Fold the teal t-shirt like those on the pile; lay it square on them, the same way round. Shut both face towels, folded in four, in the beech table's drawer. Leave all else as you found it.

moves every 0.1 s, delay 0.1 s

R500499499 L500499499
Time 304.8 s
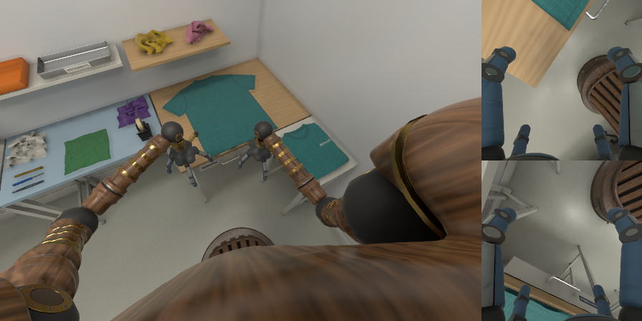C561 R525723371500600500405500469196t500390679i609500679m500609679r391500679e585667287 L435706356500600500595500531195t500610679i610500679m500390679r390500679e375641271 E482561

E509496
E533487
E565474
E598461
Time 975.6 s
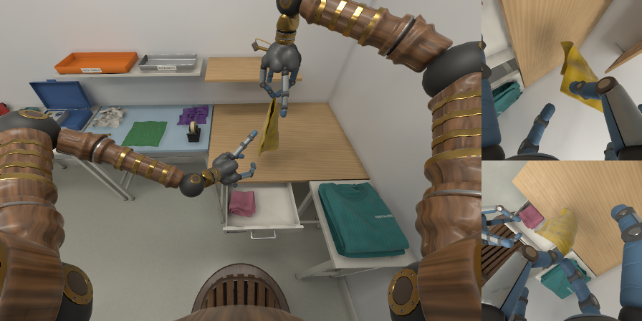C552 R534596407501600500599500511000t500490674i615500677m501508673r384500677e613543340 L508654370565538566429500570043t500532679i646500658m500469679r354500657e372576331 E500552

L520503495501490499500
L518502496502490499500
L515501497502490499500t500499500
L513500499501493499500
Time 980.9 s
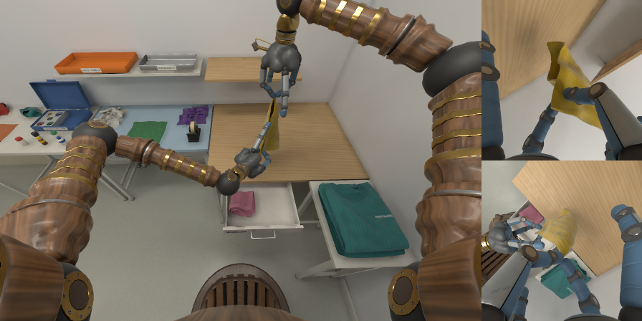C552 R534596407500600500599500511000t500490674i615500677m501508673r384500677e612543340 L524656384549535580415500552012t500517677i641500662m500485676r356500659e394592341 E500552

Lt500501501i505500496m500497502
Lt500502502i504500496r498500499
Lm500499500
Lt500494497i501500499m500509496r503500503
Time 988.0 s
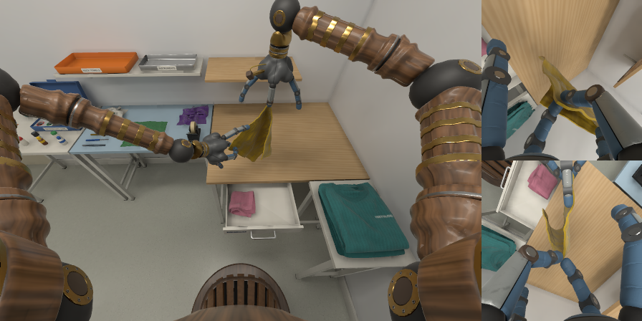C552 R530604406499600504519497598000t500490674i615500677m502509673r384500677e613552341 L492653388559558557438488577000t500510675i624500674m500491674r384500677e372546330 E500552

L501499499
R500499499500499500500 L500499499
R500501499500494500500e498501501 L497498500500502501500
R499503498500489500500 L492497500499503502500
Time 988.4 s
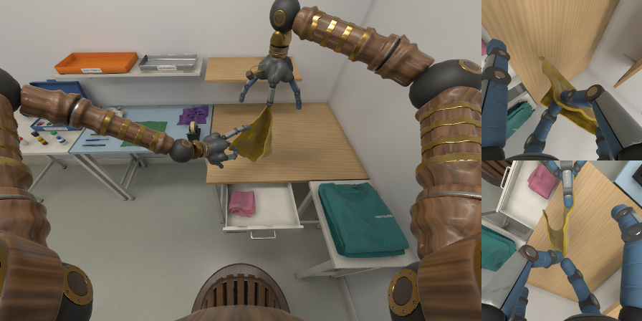C552 R529604406499600504518497598000t500490674i615500677m502509673r384500677e612552341 L492653388559558557438488577000t500510675i624500674m500491674r384500677e372546330 E500552

R498503498501487500500 L490497501499504503500
R498503498501486500500 L490497501499504503500
R498503498501486499500 L490496502499503503500
R497503498501486499500e496501502 L489496502499503503500
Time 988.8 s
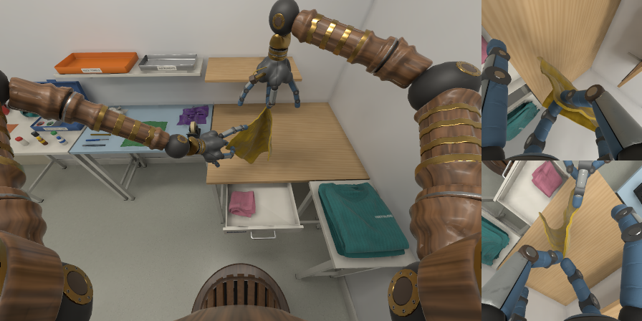C552 R529606406498600504500496600000t500490674i615500677m502509673r384500677e613553341 L488652389560561553442487581000t500510675i624500674m500491674r384500677e372540328 E500552

R497504498501486500500 L489496502498504503500
R498504498500487500500 L488496502498504503500
R498505498500487499500 L487496502499504504500
R496506498501487499500 L486496503499504504500
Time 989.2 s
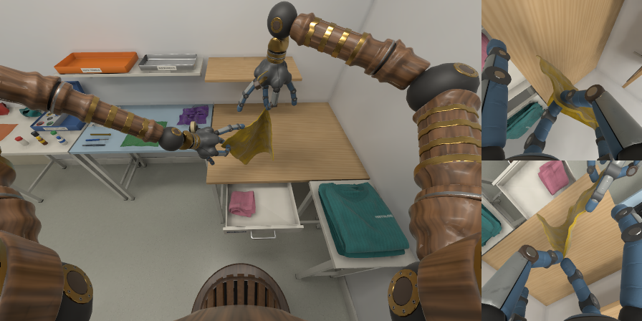C552 R528608406498600504479495598000t500490674i615500677m502509673r384500677e612554342 L483651390560564548447486584000t500510675i624500674m500491674r384500677e372533326 E500552

R495507497501487500500 L485495503498505505500
R495509497501487500500 L482493504497507506500
R494510497501487500500e495504503 L481492504497507506500
R493511496501488500500 L481492505497507505500
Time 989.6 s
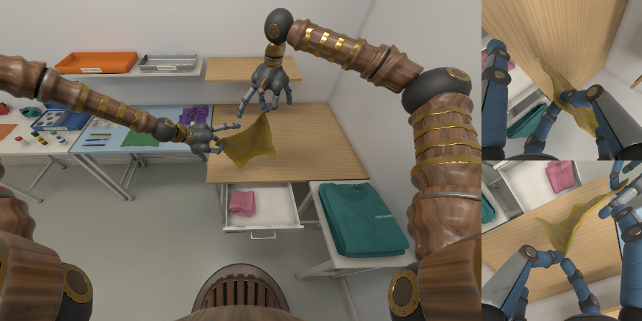C552 R525611406498600505459495591000t500490674i615500677m502509673r384500677e612556342 L476649392558570541456485588000t500510675i624500674m500491674r384500677e374524324 E500552

R493510496501491500500 L481492505498507505500
R493510497501494500500 L481492505498507506500
R493510497501498500500 L483492505497507506500
R493510497501502500500 L484492505497507506500t500482487
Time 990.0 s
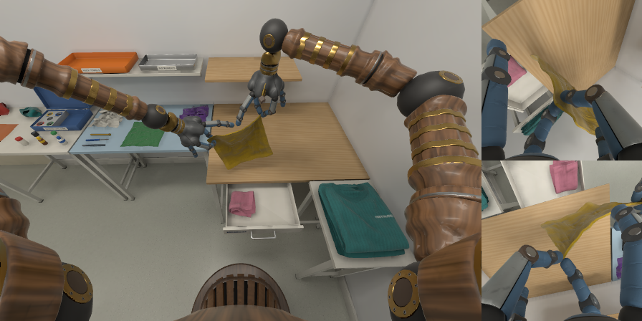C552 R522617405498600506446494584000t500490674i615500677m502509673r384500677e611558343 L467646394556576533466485593000t500510675i624500674m500492674r384500677e376516321 E500552

R493510497501503501500 L484493504498506506500
R492510496501503501500 L485492504498506505500e506494501
R492510496501504500500 L486492504498506505500e503499501
R491509497501506500500 L486492505498506506500e502501502
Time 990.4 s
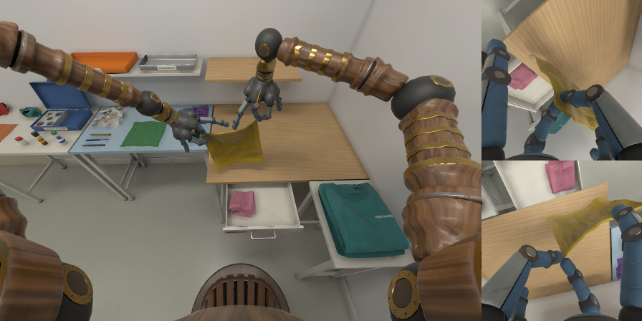C552 R518622404497600507449492586000t500490674i615500677m502509673r384500677e609561344 L460643396553582524477486596000t500510674i624500674m500492674r384500677e379511320 E500552

R491510497500507501500 L486492505497506505500e500503502
R492510497500508501500 L487492504497506505500e499505503
R492510497500509501500 L488493504498506505500e498507503
R492509496500508501500 L489493504498506505500e497508503
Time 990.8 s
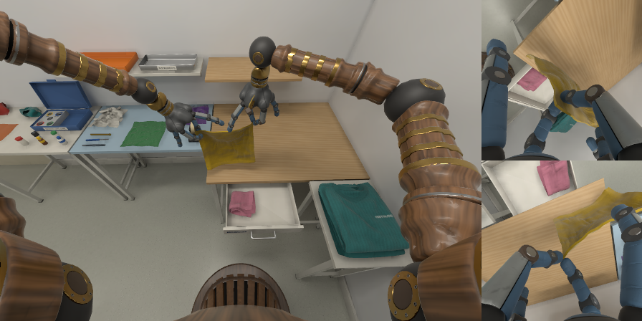C552 R515626403498600508459492591000t500490674i615500677m502509673r384500677e607564345 L454640398548586516487489599000t500510674i624500674m500492673r384500677e378510319 E500552

R492509496500508501500 L490493503498506505500e498508504
R492508497500507501500 L491493503498505504500e499507504
R495505498500504501500 L494495502499503503500e500506504
L499497500500501501500e501505504
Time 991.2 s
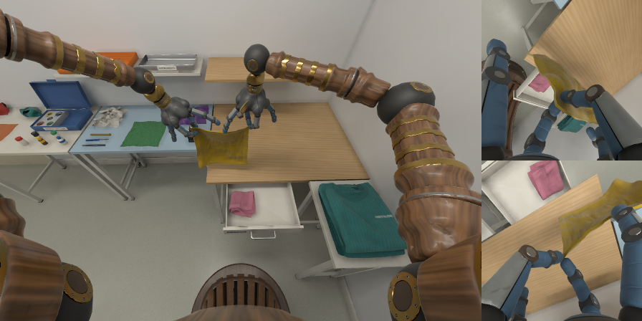C552 R511631402497600508470492595000t500490674i615500677m502509673r384500677e604566346 L448638400543590510496491600000t500510674i624500674m500492673r384500677e377512319 E500552

hold
hold
hold
hold
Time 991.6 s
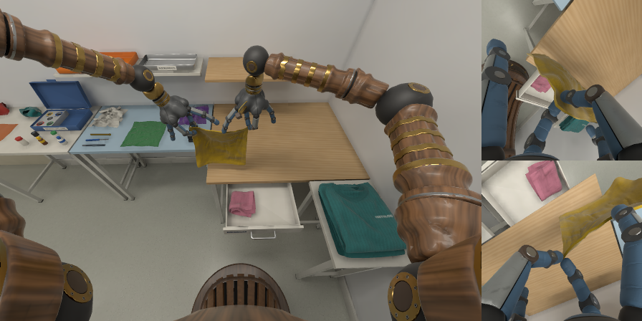C552 R510631402497600508471492595000t500490674i615500677m502509673r384500677e604567346 L448637400542590509497491600000t500510674i624500674m500492673r384500677e377512319 E500552

hold
R501499499500501500500
hold
hold
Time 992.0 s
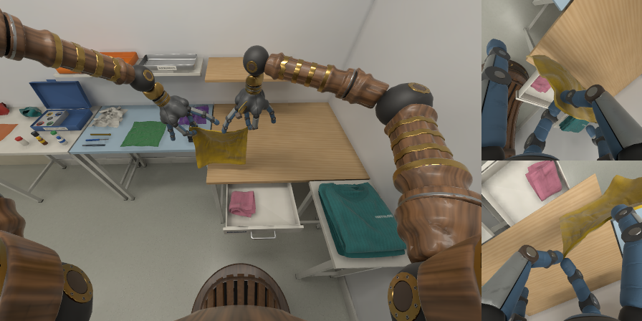C552 R510631402497600508472492596000t500490674i615500677m502509673r384500677e604567346 L448637400542590509497491600000t500510674i624500674m500492673r384500677e377512319 E500552

L501499499
hold
hold
hold
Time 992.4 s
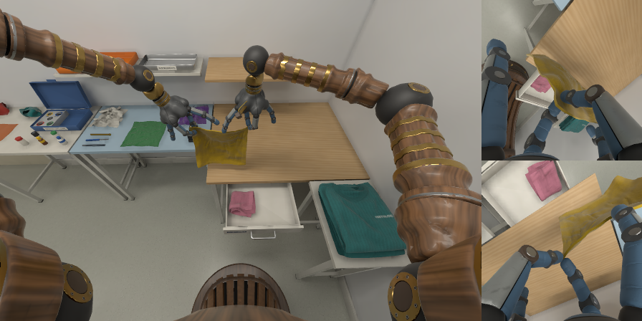C552 R510631402497600508472492596000t500490674i615500677m502509673r384500677e604567346 L448637401542590509497491600000t500510674i624500674m500492673r384500677e377512319 E500552

hold
hold
R502500493499500500500 L502500493499500500500
R504500487498500499500 L502500487498500499500e494506499
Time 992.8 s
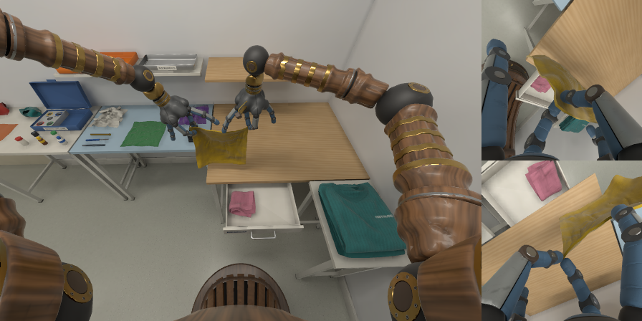C552 R510631402497600508472492596000t500490674i615500677m502509673r384500677e604567346 L448637401542590509497491600000t500510674i624500674m500492673r384500677e377512319 E500552

R505501484 L503500484498500499500e488511497
R505502484498500499500 L502502483498500499500e486514497
R504503484 L503503484498500499500e486516498
R504504485497500499500 L502504485497500499500e485518498
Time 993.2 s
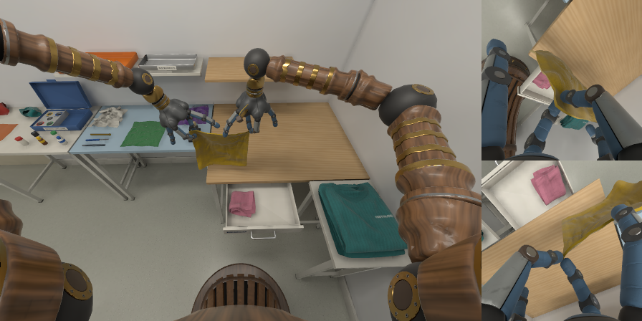C552 R512632396498600505472494596000t500490674i615500677m502509673r384500677e606567345 L449638395543590507497494600000t500510674i624500674m500492673r384500677e373514317 E500552

R503506484497500499500 L503505484497501499500e486519499
R503506484497500499500 L502506484497500499500e486519498
R503506484 L502507484498500499500e487520498
R502507484498501500500 L501507484499500499500e486521497
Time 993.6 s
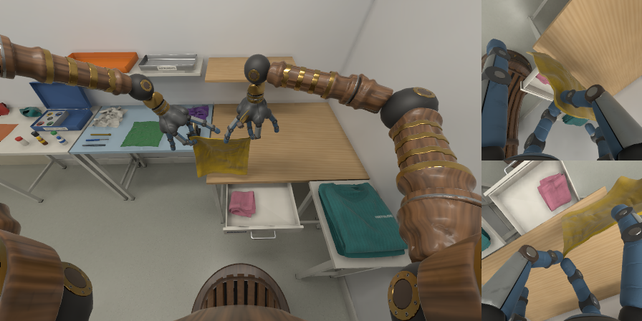C552 R513635390500600502472498596000t500490674i615500677m502509673r384500677e608569344 L450641388545590503497498600000t500510674i624500674m500492673r384500677e366520315 E500552

R502510483 L502509483e487520497
R501513482 L502511483e487521497
R501515484 L502515484e488523498
R501516487 L501517486
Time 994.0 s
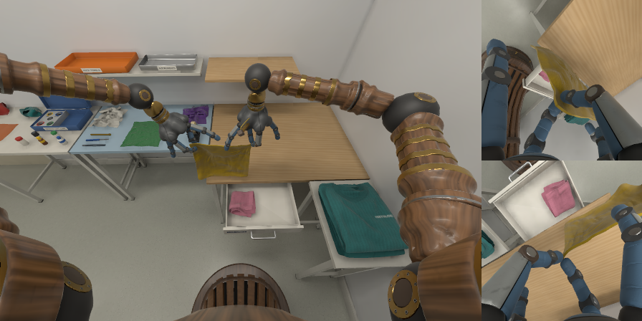C552 R513639383500600500472500596000t500490674i615500677m502509673r384500677e610572343 L450645381545589502497499600000t500510674i624500674m500492673r384500677e360527312 E500552

R501518491e500509499 L501518491
R502520496e500509499 L501519496
R502521500 L501521500
R501520503 L501520502
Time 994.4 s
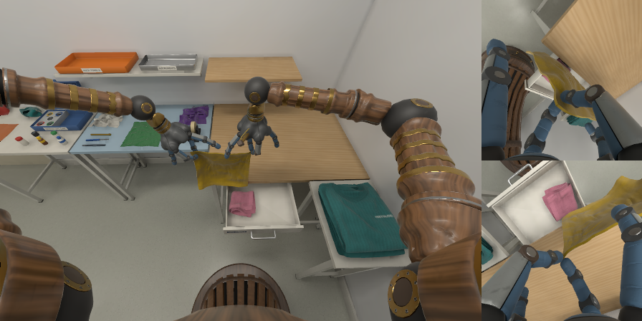C552 R513648379500600500472500596000t500490674i615500677m502509673r384500677e611576342 L450654378546589502497499600000t500510674i624500674m500492673r384500677e358532313 E500552

R501514506 L501514505
R501508509 L500507510500500500500
R500503515 L500503516
R500502521 L501502520
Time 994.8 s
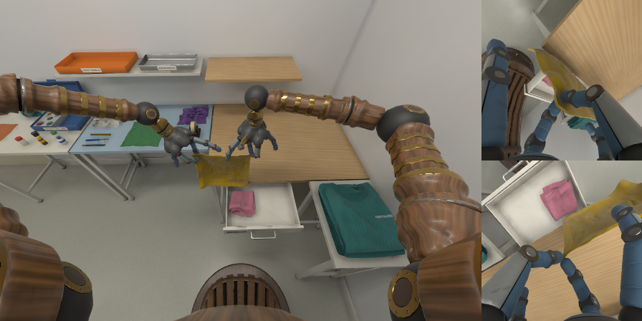C552 R513654382500600499472500596000t500490674i615500677m502509673r384500677e610580342 L450660381546589502497500600000t500510674i624500674m500492673r384500677e359538316 E500552

R500502525e488497506 L500502525
R500503526 L500502526
R500503525 L501503525
R500504522 L500504522
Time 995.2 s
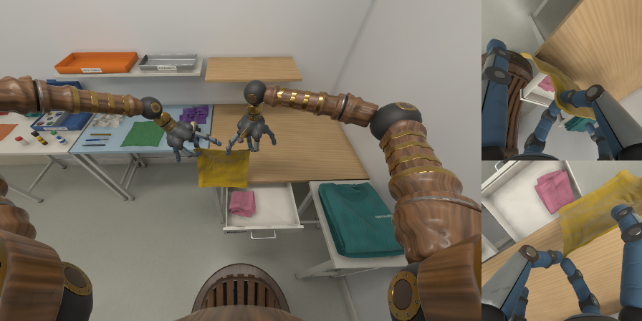C552 R513656393500600499472501596000t500490674i615500677m502509673r384500677e605579344 L450662391546589501497500600000t500510674i624500674m500492673r384500677e362544320 E500552

R501505520 L500505520
R501507519 L500507520
R500509519 L500509519
R500510519e485502505 L501509519
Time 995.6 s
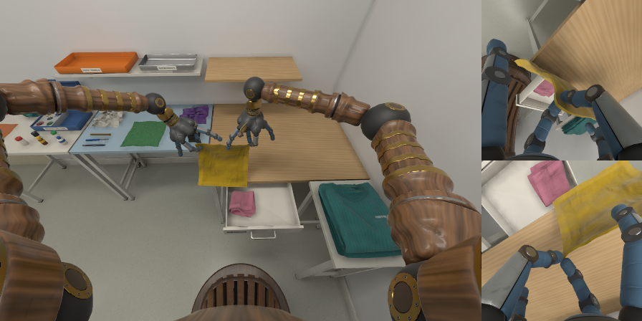C552 R513659403500600499472501596000t500490674i615500677m502509673r384500677e601581346 L449665401546589501497500600000t500510674i624500674m500492673r384500677e365550325 E500552

R500511517 L501510517
R501511515 L501511515
R501512513 L501512513
R501512511 L500512511
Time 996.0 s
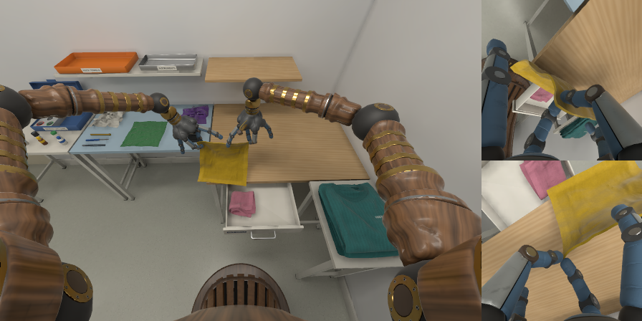C552 R513664411500600499472501596000t500490674i615500677m502509673r384500677e595583347 L449670409546589501497500600000t500510674i624500674m500492673r384500677e369557329 E500552

R501513510 L501513510
R501514510 L500514510
R500515508 L501515509
R500516507 L501515507
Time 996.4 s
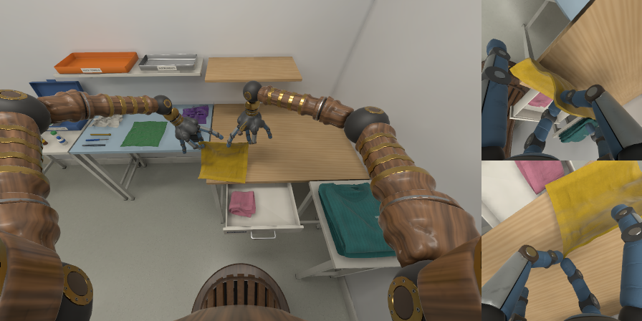C552 R512670416500600499472501596000t500490674i615500677m502509673r384500677e591586348 L449676414546589501497500600000t500510674i624500674m500492673r384500677e373564332 E500552

R501515505e489505502 L501515504
R501514502e491506501 L501514502
R501513500502500500500e495508499 L501513500502500501500
R501513498504500501500 L501513498503500501500
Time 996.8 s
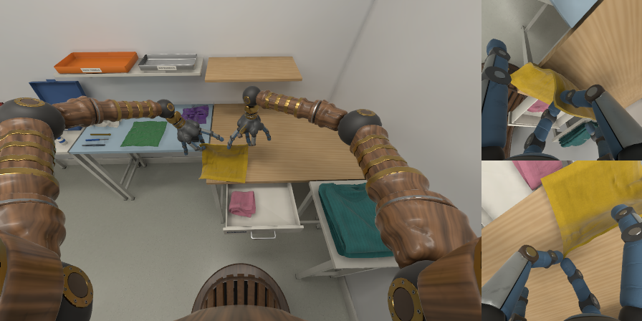C552 R512677419500600499472501596000t500490674i615500677m502509673r384500677e588589348 L449683417546589501497500600000t500510674i624500674m500492673r384500677e375570333 E500552

R502512495504500501500 L501512496504500500500
R502511494503500501500 L501511494504500500500
R501506496502500501500 L501506495
hold
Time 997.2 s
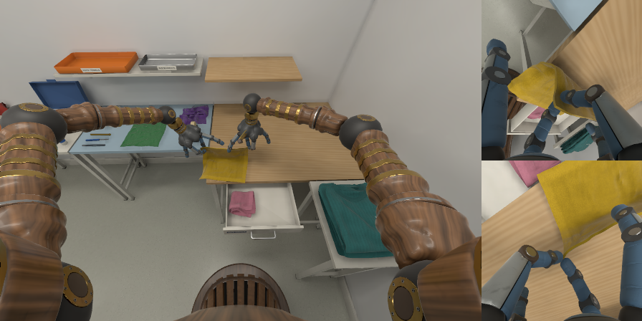C552 R512683418499600504472496596000t500490674i615500677m502509673r384500677e590592347 L449689416545589506497495600000t500510674i624500674m500492673r384500677e374572333 E500552

hold
hold
hold
R501493498 L501492498
R501487497 L501485498
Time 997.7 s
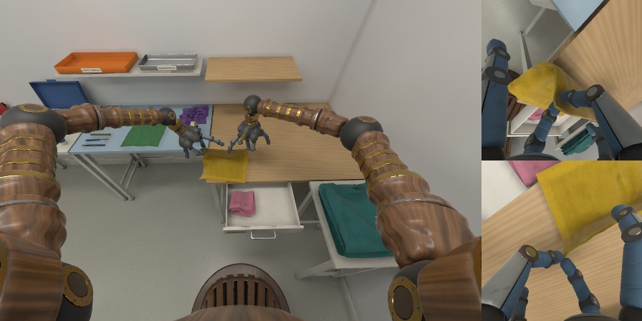C552 R512684418498600505472495596000t500490674i615500677m502509673r384500677e591593346 L449690416545589506497495600000t500510674i624500674m500492673r384500677e374573332 E500552

R502483496 L501482497
R502482496499499500500 L501482496
R502481496e499489503 L502481496499500500500
R501481495 L502480495
